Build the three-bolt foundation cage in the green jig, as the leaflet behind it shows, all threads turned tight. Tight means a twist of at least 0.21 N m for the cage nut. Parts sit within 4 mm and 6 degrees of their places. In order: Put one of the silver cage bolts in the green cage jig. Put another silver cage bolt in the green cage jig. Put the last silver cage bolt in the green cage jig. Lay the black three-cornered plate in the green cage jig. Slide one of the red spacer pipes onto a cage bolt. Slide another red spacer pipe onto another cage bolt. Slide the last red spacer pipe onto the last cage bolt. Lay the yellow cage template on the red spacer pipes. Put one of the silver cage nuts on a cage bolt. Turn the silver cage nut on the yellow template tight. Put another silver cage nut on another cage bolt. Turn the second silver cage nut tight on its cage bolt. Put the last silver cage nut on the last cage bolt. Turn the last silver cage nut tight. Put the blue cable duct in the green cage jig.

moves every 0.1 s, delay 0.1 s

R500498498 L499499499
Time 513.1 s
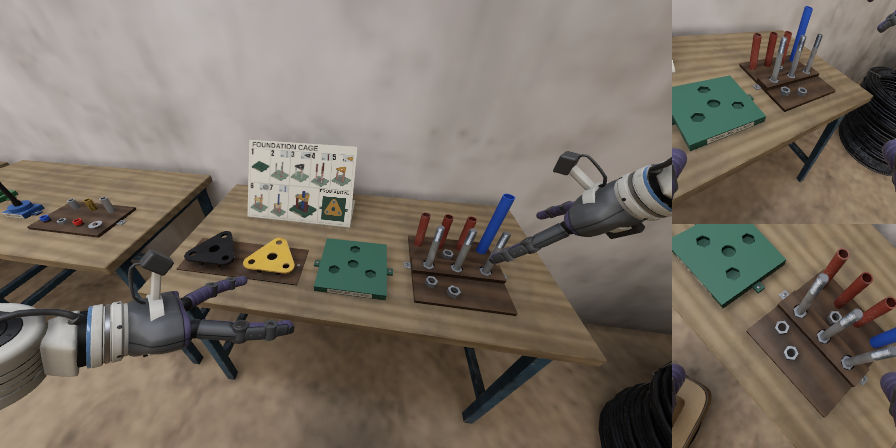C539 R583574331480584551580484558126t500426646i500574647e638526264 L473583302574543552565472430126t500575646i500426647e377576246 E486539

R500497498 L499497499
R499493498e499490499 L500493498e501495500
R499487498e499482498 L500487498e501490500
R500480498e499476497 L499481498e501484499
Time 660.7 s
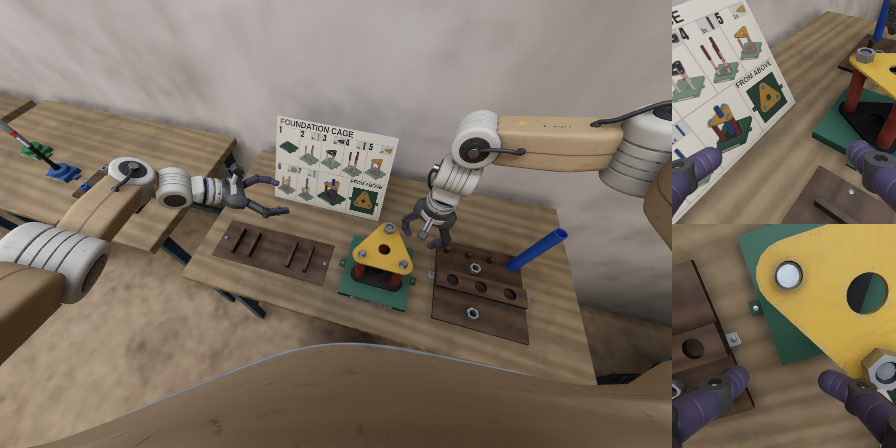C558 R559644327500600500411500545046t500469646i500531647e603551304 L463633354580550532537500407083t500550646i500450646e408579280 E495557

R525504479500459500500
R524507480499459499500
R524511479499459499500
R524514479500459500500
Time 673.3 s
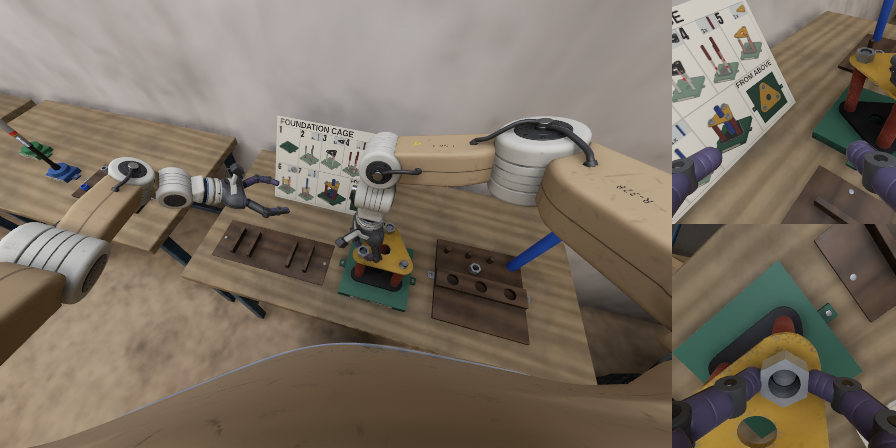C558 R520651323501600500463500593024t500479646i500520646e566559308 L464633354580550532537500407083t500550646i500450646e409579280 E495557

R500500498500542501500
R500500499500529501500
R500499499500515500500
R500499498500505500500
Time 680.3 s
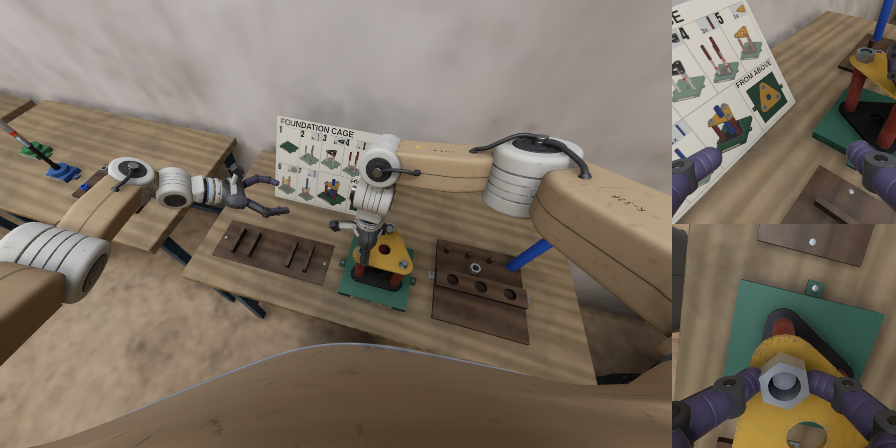C558 R520652323500600500508500600025t500479645i500521646e566564307 L464633354580550532537500407083t500550646i500450646e409579281 E495557

R501498499500492500500t500508497i500488496e497495502
R501498499500482500500t500499500i500499500
R500498499500466500500t500498500i500502500
R501498498500453500500t500496500i500504500
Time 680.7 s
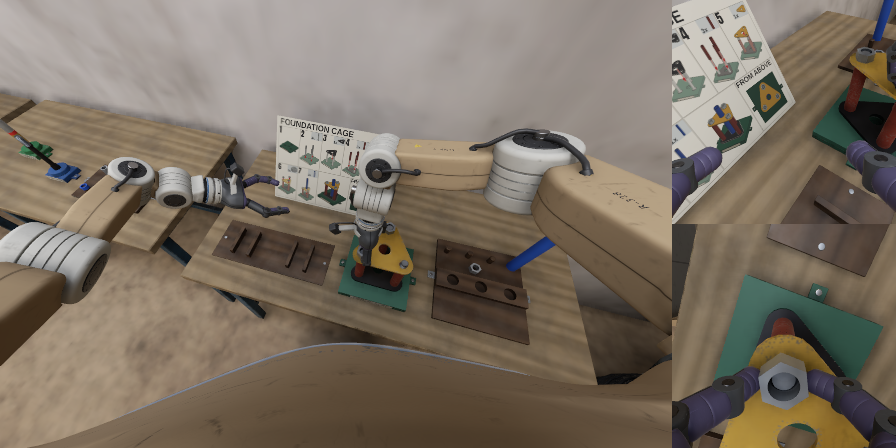C558 R520652323500600500482500598028t500477645i500522646e566562307 L464633354580550532537500407083t500550646i500450646e409579280 E495557

R501498499500446500500i500504500
R502498499499443500500e495486504
R501498499499443500500
R501498498500443500500
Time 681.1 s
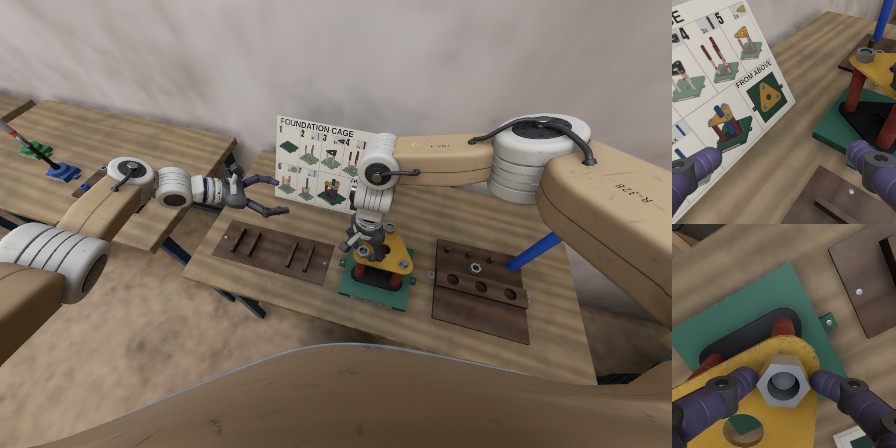C558 R520651323500600500424500565035t500474645i500525646e565558308 L464632354580550532537500407083t500550646i500450646e409579280 E495557

R501498498500444501500t500499500i500501500
R501499499500444500500e492485502
R501499499500444500500t500498500i500501500
R501498499500443500500i500501500
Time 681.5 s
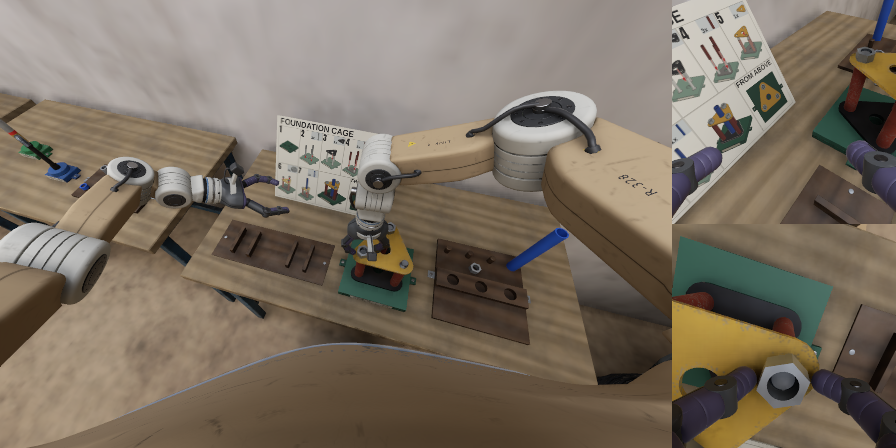C558 R520652323500600500402500481037t500473645i500526646e562551310 L463633354580550532537500407083t500550646i500450646e409579280 E495557

R501498498500443500500t500499501
R501498499500443500500
R501499499500444501500
R501499499500444501500
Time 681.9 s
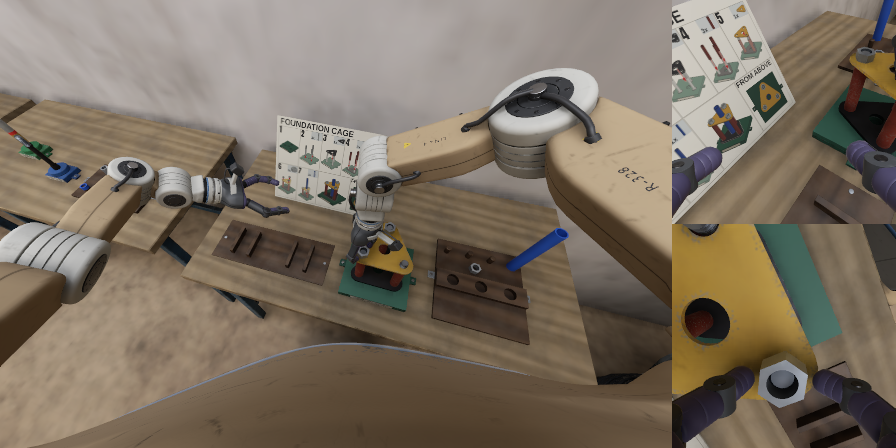C558 R520651323500600500446500416038t500472646i500527646e560546310 L464633354580550532537500407083t500550646i500450646e409579280 E495557

R501498499500444500500e493495500
R502498498500444500500e496498500
R502499498500445500500e498502500
R502499499500445500500e501502499
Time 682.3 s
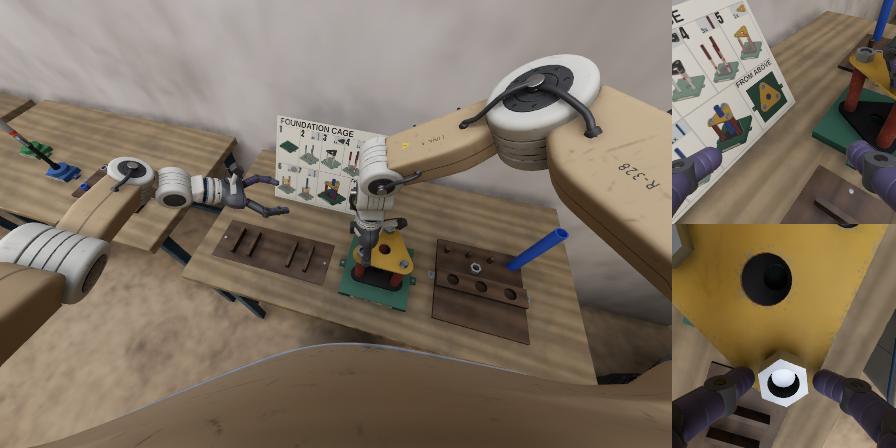C558 R520651323500600500524500403038t500472646i500527646e559545310 L464633354580550532537500407083t500550646i500450646e409579281 E495557

R501499499500444500500e499501499
R501498499500443501500e499500500
R501498498500444501500e500500500
R501499498500444500500e500502499
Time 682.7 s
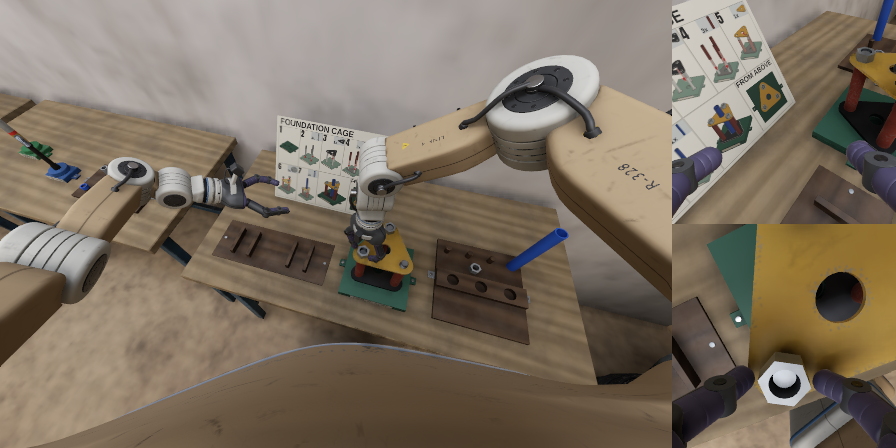C558 R520651323500600499586500449038t500472646i500527646e559545310 L464633354580550532537500407083t500550646i500450646e409579280 E495557

R501499499501444500500e497502500
R501499499500445500500e498500499
R501499499500444500500e500502499
R501499499500446501500t500506500i500495500
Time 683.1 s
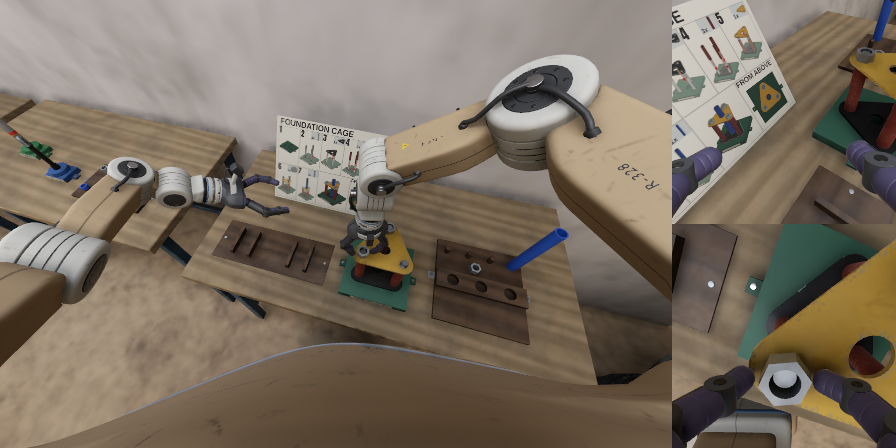C558 R520651323501600500596500527038t500472646i500527646e559545310 L463633354580550532537500407083t500550646i500450646e409579280 E495557

R501499499500457501500e497498500
R501498499500472500500t500506500
R501498498500493500500t500501500i500499500
R501498498500512500500t500507498i500490498
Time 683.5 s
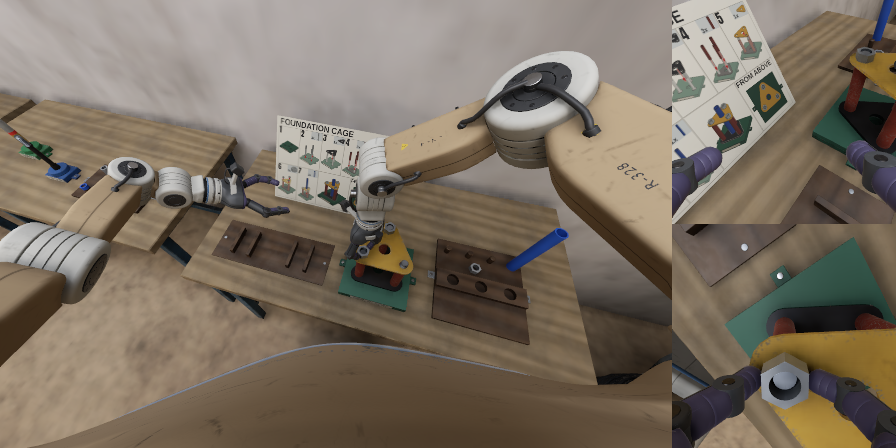C558 R520651323500600500577500563029t500478646i500523647e558543310 L464633354580550532537500407083t500550646i500450646e409579280 E495557

R501499499500533500500t500514495i500480493
R502499499500548500500t500518493i500474490
R502499498500555500500t500515494i500478491
R501499498500556500500t500514495i500480493
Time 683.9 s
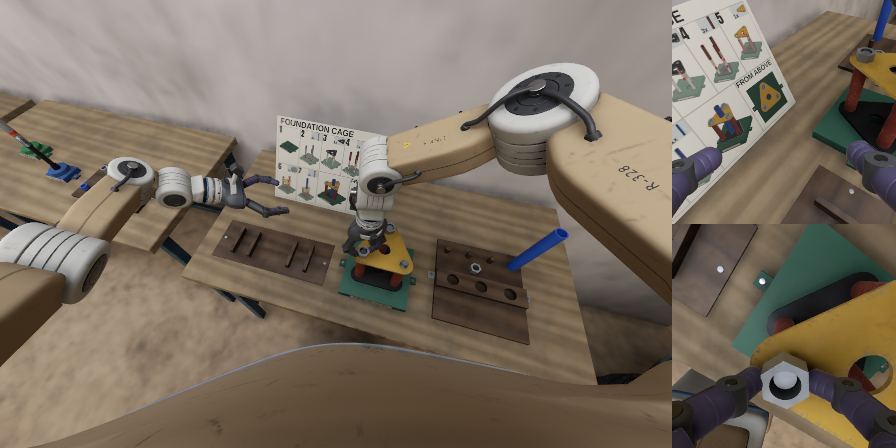C558 R520651323500600499600500508024t500480646i500521646e561548310 L464633354580550532537500407083t500550646i500450646e409579280 E495557

R501499498500556500500t500512496i500483494
R501499498500556500500t500511497i500485495
R501499498500556500500t500510497i500486495
R501499498500557499500t500509497i500487496
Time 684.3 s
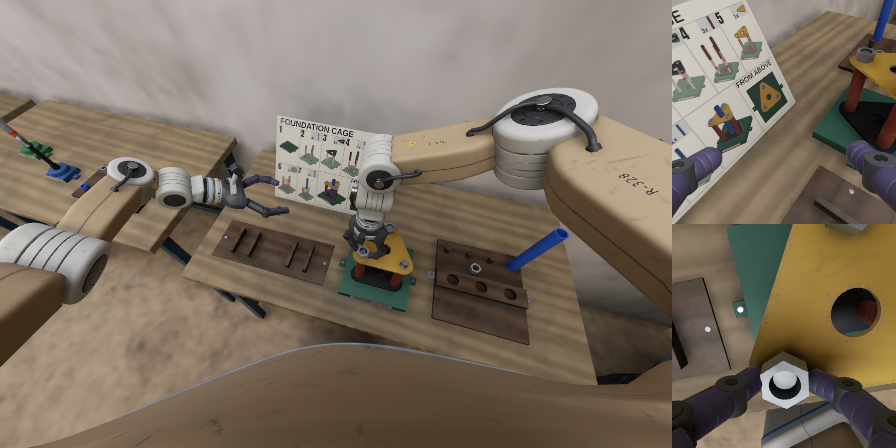C558 R520652323500600500576500435025t500480646i500521646e564553309 L463633354580550532537500407083t500550646i500450646e409579280 E495557

R501499498500556499500i500488496
R501499498500556500500t500508498i500489497
R501499498500557500500t500507498i500490497
R500500498500556500500e499507498
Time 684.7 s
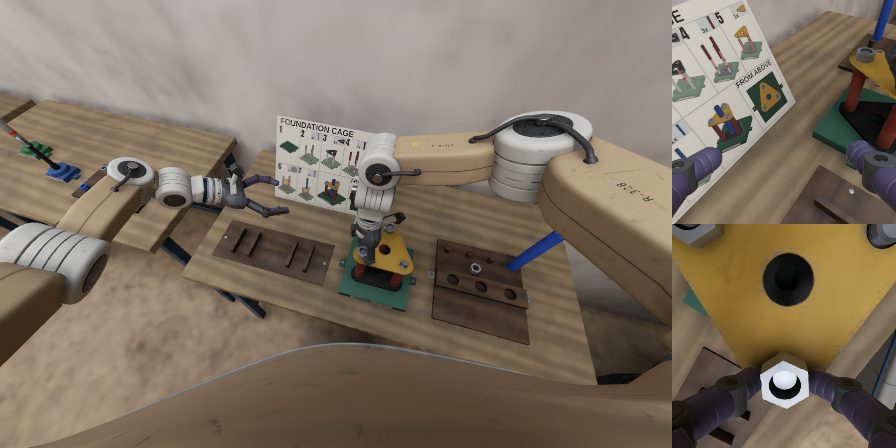C558 R520652323500600500505500400025t500479646i500521646e566559308 L463633354580550532537500407083t500550646i500450646e409579280 E495557

R500500498500556500500i500491498
R500499498500557500500t500506498i500492498e497500500
R501499498500557500500e496496501
R500499499500556500500i500493498
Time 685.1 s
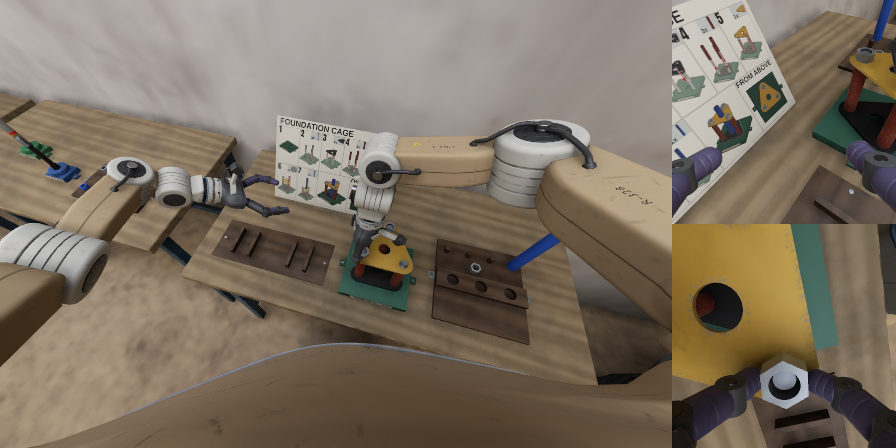C558 R520652323500600500431500427026t500479646i500521647e565559308 L463633354580550532537500407083t500550646i500450646e408579280 E495557

R500499498500556500500e498502499
R501500498500557500500e497500500
R500499499500556500500i500492498e497499500
R500499499500556500500t500507498e497499500
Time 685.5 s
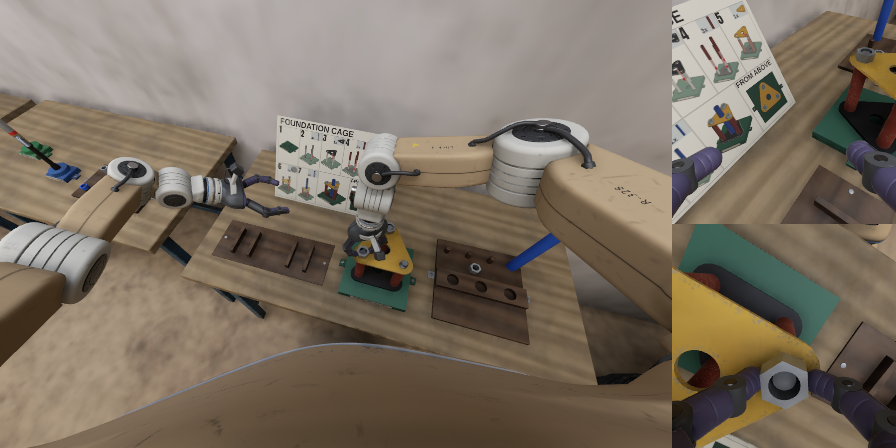C558 R520652323500600500401500489026t500479646i500521647e565559308 L463633354580550532537500407083t500550646i500450646e409579281 E495557

R501500499500556500500i500491497
R501499499500557500500e498500500
R501499499500556500500
R500499499501557500500t500508497e499499500
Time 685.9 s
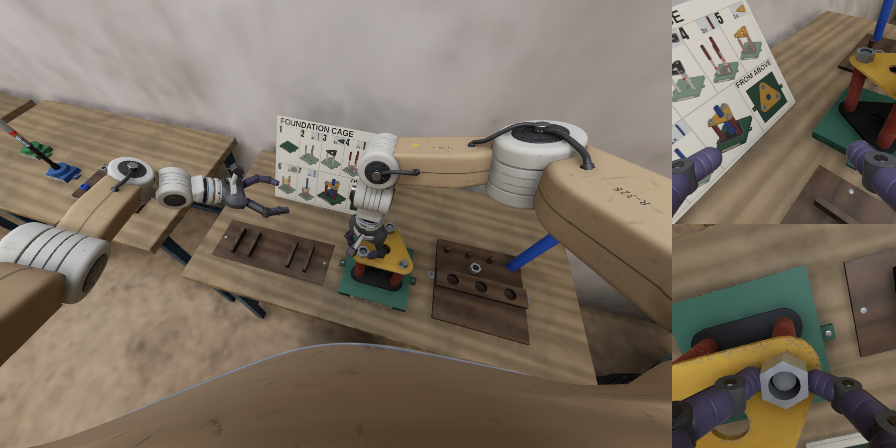C558 R520652323500600499429501571026t500479646i500521646e565560308 L464632354580550532537500407083t500550646i500450646e409579281 E495557

R501500499501556500500i500491497
R501499499500554500500i500490497
R501499499500543500500t500510497i500488496
R501499499500530500500t500511496i500486495
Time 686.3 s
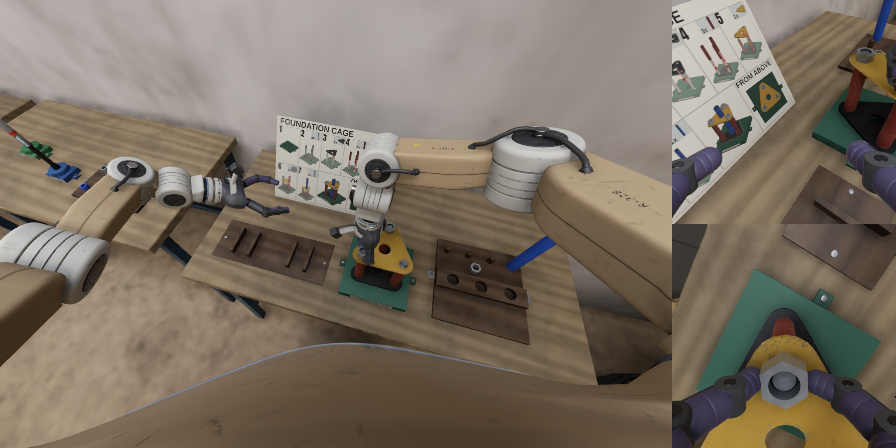C558 R520652323500600499495501600025t500479646i500521646e566562307 L464632354580550532537500407083t500550646i500450646e409579281 E495557

R501499499501514500500t500512496i500485495
hold
R501499498500501500500
hold
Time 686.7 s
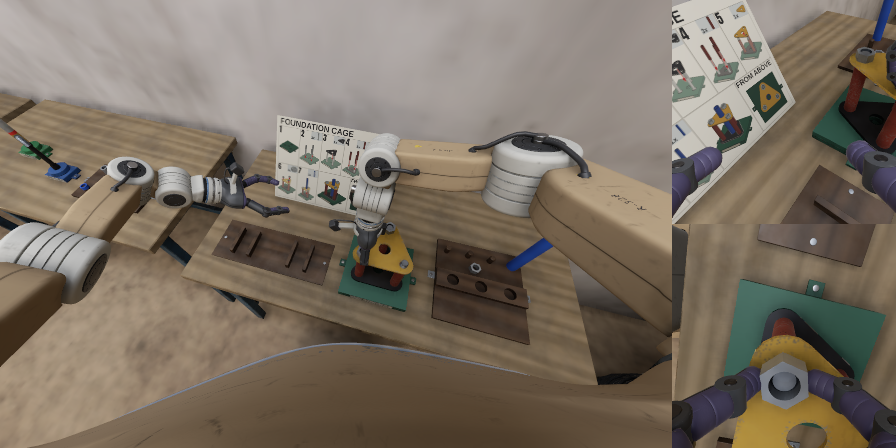C558 R520652323500600500508500600025t500479646i500521646e566563307 L464632354580550532537500407083t500550646i500450646e409579281 E495557

R501499499
hold
R501499499500498500500t500508498i500489497
R501499499500492501500t500503499i500496499
R501499499501483501500t500499500i500501500
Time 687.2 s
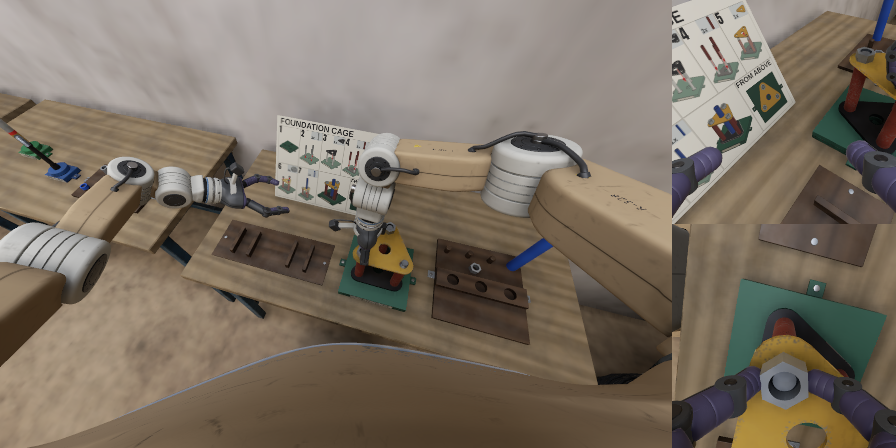C558 R520652323500600499503501600026t500479646i500521646e566563307 L464632354580550532537500407083t500550646i500450646e409579281 E495557

R502499498501467500500t500497500i500503500e498490503
R502498498500453500500t500495500i500505500
R501498499500446500500t500494500i500506500
R501498498500446500500t500496500
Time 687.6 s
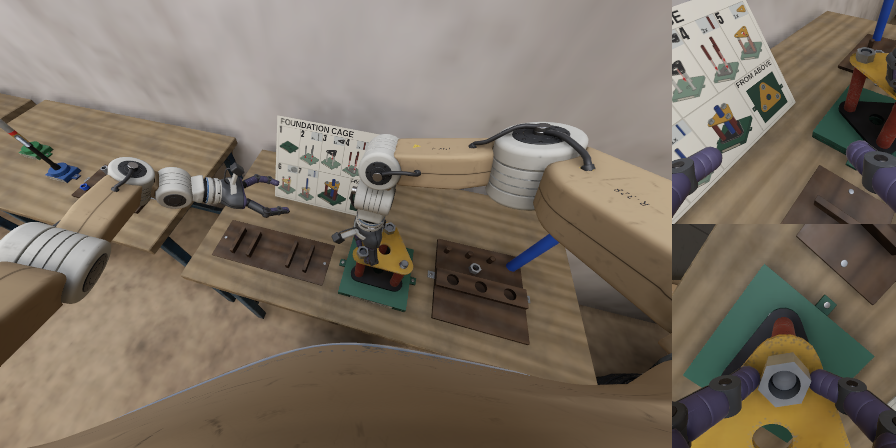C558 R520652323500600500456500590034t500475646i500525646e566560308 L464633354580550532537500407083t500550646i500450646e409579281 E495557

R501498498500445500500i500502500
R501498498500446500500
R501499499500445500500e493486503
R501499499500446500500
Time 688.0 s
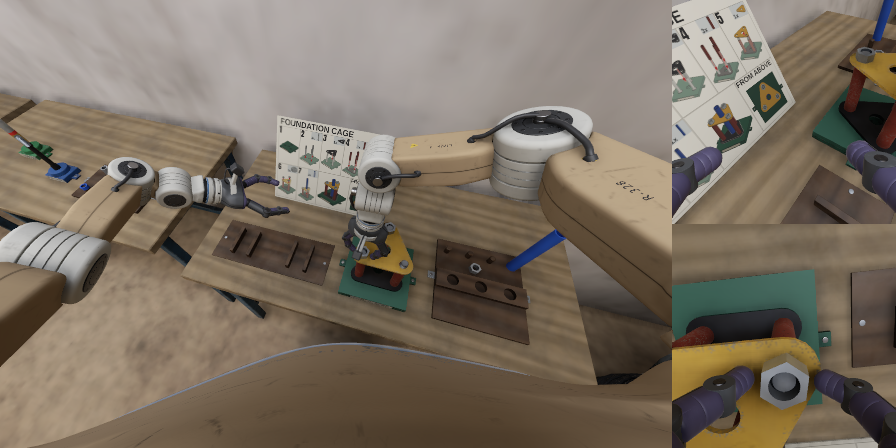C558 R520652323500600500405500532039t500472646i500528646e565556309 L464633354580550532537500407083t500550646i500450646e409579281 E495557

R501498499500445500500
R501498499500445500500
R501499499500445500500
R501499498500445500500e490487501
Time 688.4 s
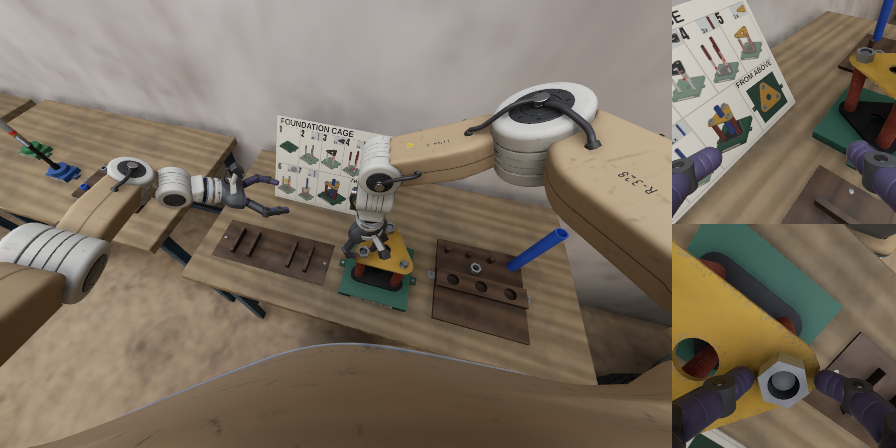C558 R520652323500600500415500447040t500472646i500528646e562550310 L464632354580550532537500407083t500550646i500450646e409579280 E495557

R501498498500445500500
R501498499500445500500
R502498499500444500500e495496500
R502499499500445500500e500500499
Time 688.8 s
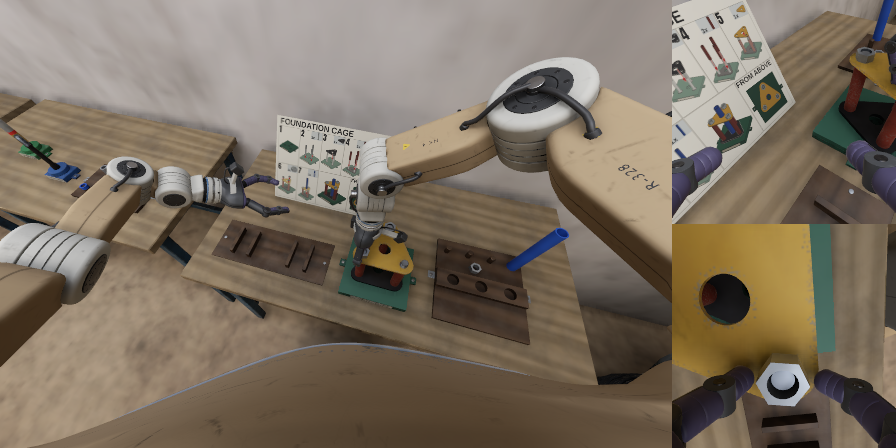C558 R520652323500600500477500403040t500472646i500528646e559545310 L464632354580550532537500407083t500550646i500450646e409579280 E495557

R502499499500445500500e501501499
R501499498500445500500
R500498498500445500500e499499499
R501498499501445500500e501503500
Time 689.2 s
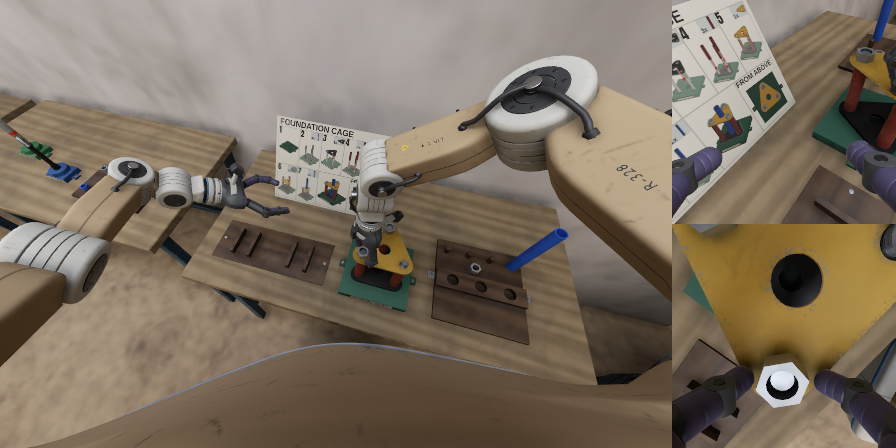C558 R520652323500600500554500416040t500472646i500528646e559544310 L464633354580550532537500407083t500550646i500450646e409579280 E495557

R502499499500446500500e501505500
R502499499500445500500
R501499499500445500500e500500499
R501498499500446500500e500504500
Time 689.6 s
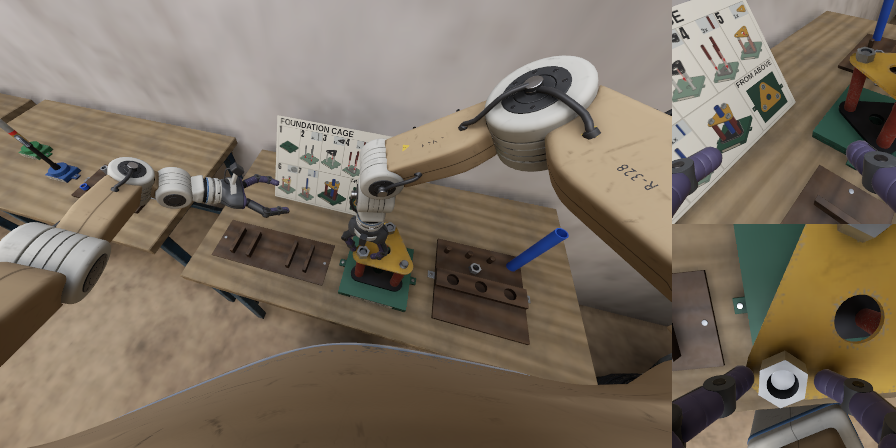C558 R520652323500600500595500468040t500472646i500528646e559545310 L463633354580550532537500407083t500550646i500450646e409579280 E495557

R501499499500445500500e500505500
R501499499500446501500t500505500i500495500
R501499498500458501500e498498500
R501498498500472500500t500505500e500504500
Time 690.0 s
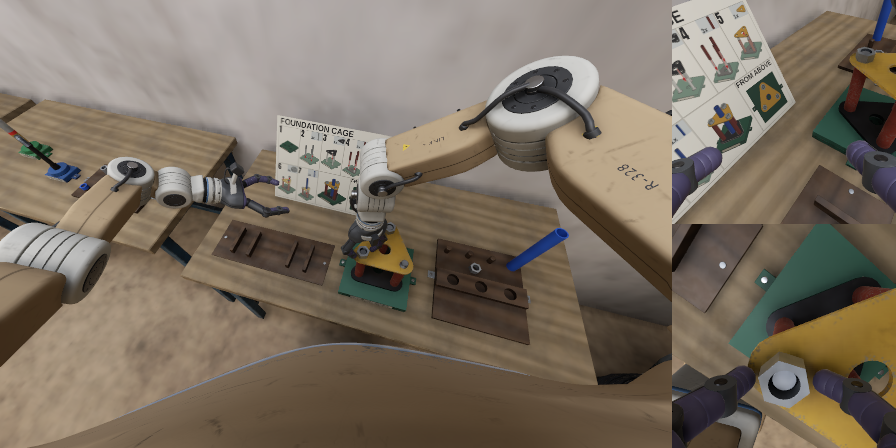C558 R520652323500600500588500548033t500475646i500525646e559544310 L463633354580550532537500407083t500550646i500450646e409579280 E495557

R501499499500493500500t500504500i500495500
R502499499500512500500t500504499i500495499
R501499499500532500500t500512496i500483494
R501499498500547500500t500519492i500473488
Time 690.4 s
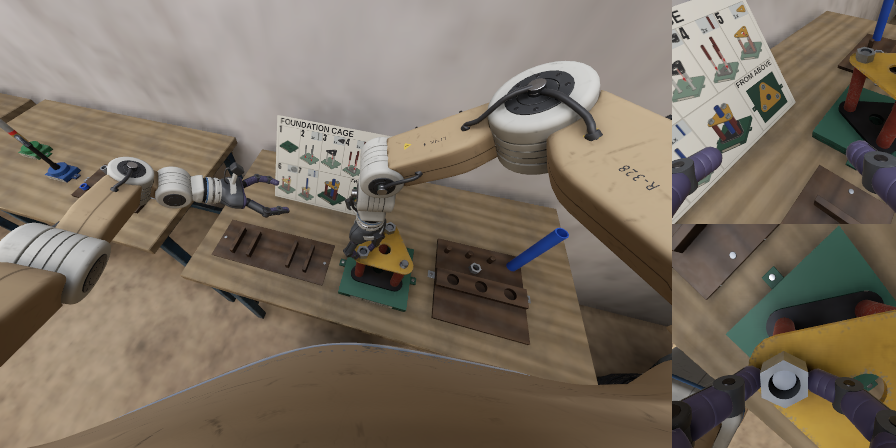C558 R520652323500600500593500537026t500479646i500521646e560547310 L464632354580550532537500407083t500550646i500450646e409579280 E495557

R501499499501554500500i500474489
R501499499501555500500t500517493i500475490
R501498499500556500500t500516494i500477491
R502498499500556500500t500515495i500478492
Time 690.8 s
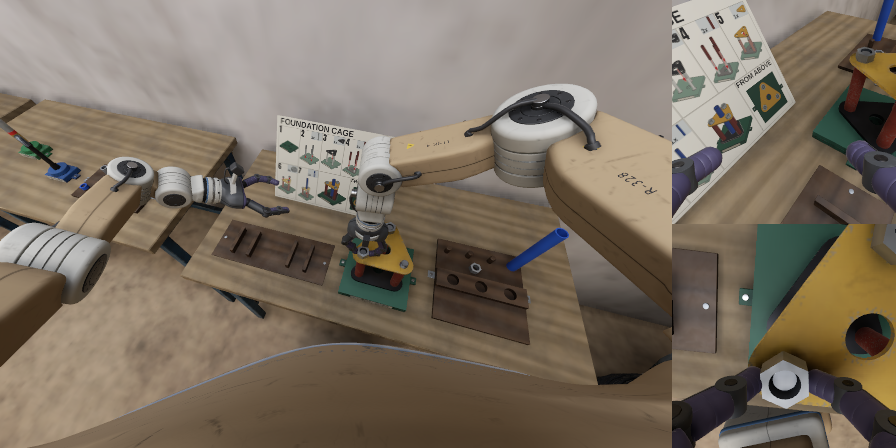C558 R520652323500600500592500461024t500480645i500521646e563552310 L464632354580550532537500407083t500550646i500450646e409579280 E495557

R502499499500555500500
R501499498500554500500t500514495i500479492e501507498
R501499498500555500500i500481493
R502499498500555500500t500513496i500482494
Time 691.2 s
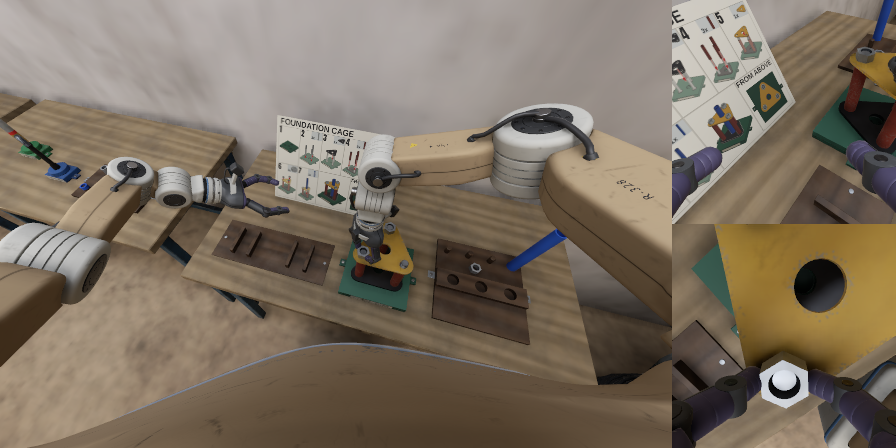C558 R520652323500600500547500412024t500480646i500521646e565556309 L463632354580550532537500407083t500550646i500450646e409579280 E495557

R502499498500556501500t500512496i500483494
R502499498500555500500e501509497
R501499498500555500500t500511496i500484495e498502499
R501499498500555500500i500485495e497500500
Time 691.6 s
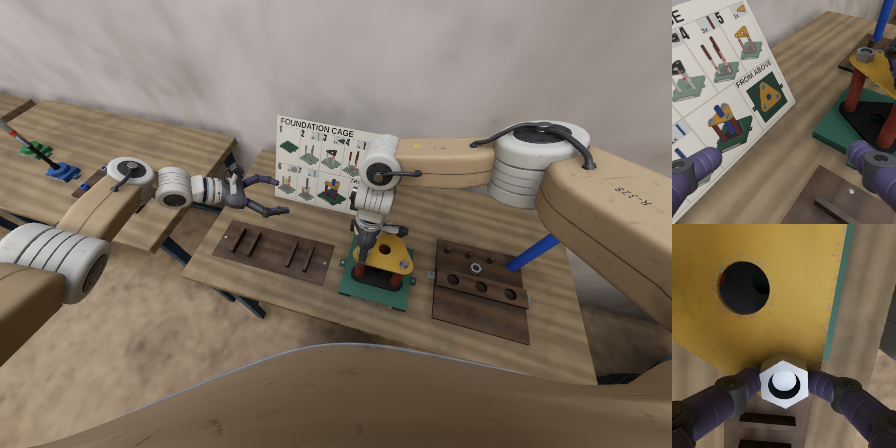C558 R520652323500600500460500408025t500479646i500521646e566560308 L464633354580550532537500407083t500550646i500450646e409579280 E495557

R501499498500554500500i500486495e497499500
R501499498500555500500t500510496e498500499
R501499498500556501500e499500500
R501499498500556501500e499500500
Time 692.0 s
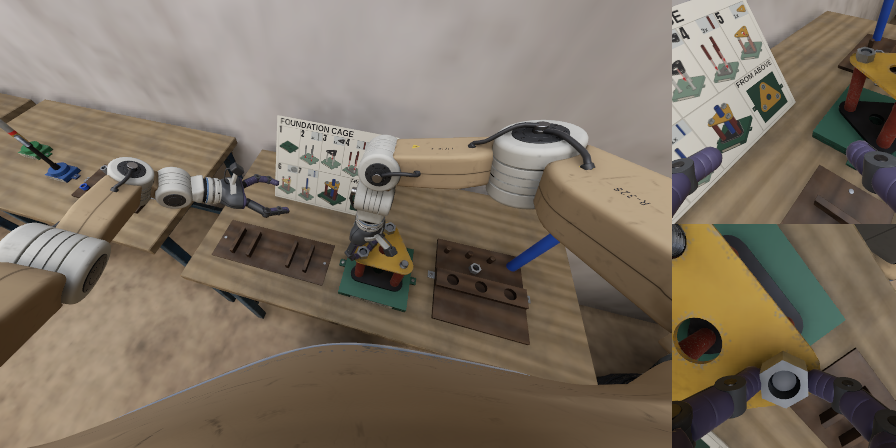C558 R520652323500600501407500462025t500479646i500521646e566560308 L464633354580550532537500407083t500550646i500450646e409579280 E495557

R501499498500555501500t500512496i500484495e498501500
R501499498500555500500t500513495i500482493e498501499
R501499498499555500500t500514495i500481493e499500499
R501499498500555501500e498501500
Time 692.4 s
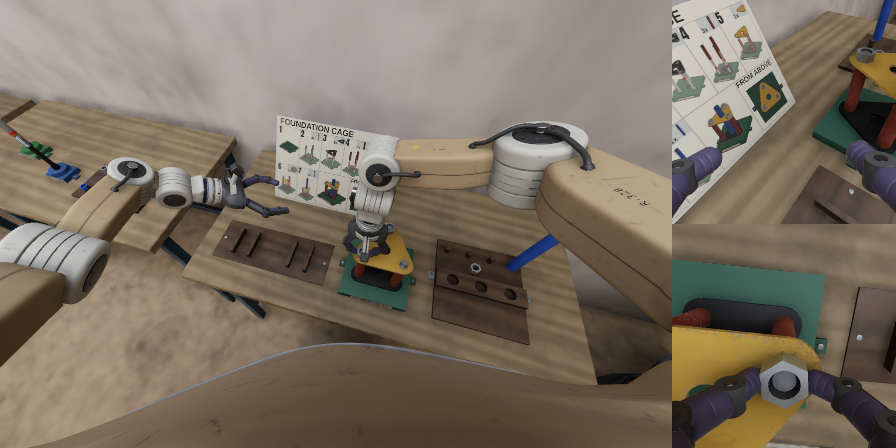C558 R520653323500600501404500530025t500479645i500521646e566560308 L463633354580550532537500407083t500550646i500450646e409579280 E495557

R501499498500556500500e499499500
R501499498500555500500
R501499499500555500500
R501499499500552501500
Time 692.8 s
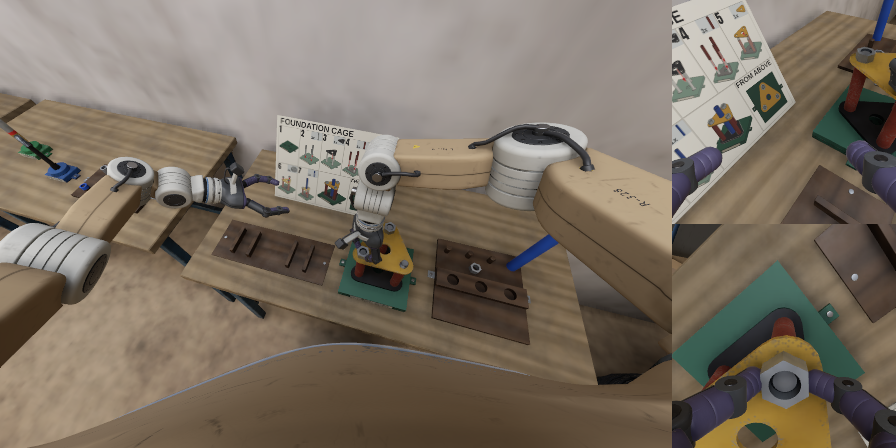C558 R520652323500600500454500589024t500480645i500521646e566560308 L464632354580550532537500407083t500550646i500450646e409579280 E495557

R501499499500543501500e500506498
R501499499500530500500
R501499499500515500500
hold
